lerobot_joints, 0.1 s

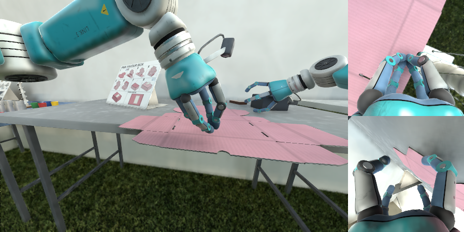R joints 65 40 -25 56 -89 54 46, 740 -232 59, 59 66 -47, -75 67 -1, 80, tips 0 -47 123, 46 0 123, 0 46 123, -46 0 123. L joints 83 38 -60 121 -107 76 -13, 396 -14 47, 19 -46 -87, -41 -84 35, 1, tips 0 8 124, 8 0 125, 0 -7 125, -8 0 125. Torso joints 262. Base. Head 10 14. Camera 172 17 118, 95 17 -25, 18 -98 0
{"right_j1.pos": 65.0, "right_j2.pos": 40.4, "right_j3.pos": -25.0, "right_j4.pos": 56.4, "right_j5.pos": -88.6, "right_j6.pos": 53.6, "right_j7.pos": 45.9, "right_grip.pos": 63, "right_thumb_x.pos": 0.0, "right_thumb_y.pos": -47.0, "right_thumb_z.pos": 123.2, "right_index_x.pos": 46.3, "right_index_y.pos": 0.0, "right_index_z.pos": 122.9, "right_middle_x.pos": 0.0, "right_middle_y.pos": 46.5, "right_middle_z.pos": 123.2, "right_ring_x.pos": -46.0, "right_ring_y.pos": 0.0, "right_ring_z.pos": 122.9, "left_j1.pos": 83.2, "left_j2.pos": 38.1, "left_j3.pos": -59.9, "left_j4.pos": 121.4, "left_j5.pos": -106.8, "left_j6.pos": 75.7, "left_j7.pos": -13.0, "left_grip.pos": 1, "left_thumb_x.pos": 0.0, "left_thumb_y.pos": 7.8, "left_thumb_z.pos": 124.1, "left_index_x.pos": 8.2, "left_index_y.pos": 0.0, "left_index_z.pos": 124.9, "left_middle_x.pos": 0.0, "left_middle_y.pos": -7.0, "left_middle_z.pos": 124.6, "left_ring_x.pos": -8.2, "left_ring_y.pos": 0.0, "left_ring_z.pos": 124.9, "t1.pos": 261.5, "forward.pos": 0.0, "left.pos": 0.0, "turn_left.pos": 0.0, "pan.pos": 10.2, "tilt.pos": 14.4}

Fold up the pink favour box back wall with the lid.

{"right_j1.pos": 64.9, "right_j2.pos": 40.5, "right_j3.pos": -25.1, "right_j4.pos": 56.6, "right_j5.pos": -88.7, "right_j6.pos": 53.5, "right_j7.pos": 46.0, "right_grip.pos": 64, "right_thumb_x.pos": 0.0, "right_thumb_y.pos": -47.1, "right_thumb_z.pos": 123.2, "right_index_x.pos": 46.4, "right_index_y.pos": 0.0, "right_index_z.pos": 122.9, "right_middle_x.pos": 0.0, "right_middle_y.pos": 46.8, "right_middle_z.pos": 123.3, "right_ring_x.pos": -46.4, "right_ring_y.pos": 0.0, "right_ring_z.pos": 122.9, "left_j1.pos": 83.1, "left_j2.pos": 38.1, "left_j3.pos": -60.0, "left_j4.pos": 121.4, "left_j5.pos": -107.1, "left_j6.pos": 75.6, "left_j7.pos": -12.9, "left_grip.pos": 0, "left_thumb_x.pos": 0.0, "left_thumb_y.pos": 2.8, "left_thumb_z.pos": 121.1, "left_index_x.pos": -0.8, "left_index_y.pos": 0.0, "left_index_z.pos": 119.9, "left_middle_x.pos": 0.0, "left_middle_y.pos": 2.0, "left_middle_z.pos": 119.6, "left_ring_x.pos": 0.8, "left_ring_y.pos": 0.0, "left_ring_z.pos": 119.9, "t1.pos": 261.5, "forward.pos": 0.0, "left.pos": 0.0, "turn_left.pos": 0.0, "pan.pos": 10.2, "tilt.pos": 14.4}
